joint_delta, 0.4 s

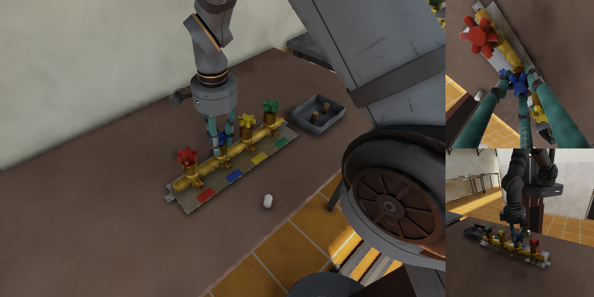R joints 12 42 46 102 -9 37 65, 439 -341 92, 0 0 -100, 79 -62 0, 38. Torso joints 816. Base. Camera 364 92 552, 10 -67 -74, -99 -9 -6

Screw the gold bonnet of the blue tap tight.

R484518502495492500603462 B500500500
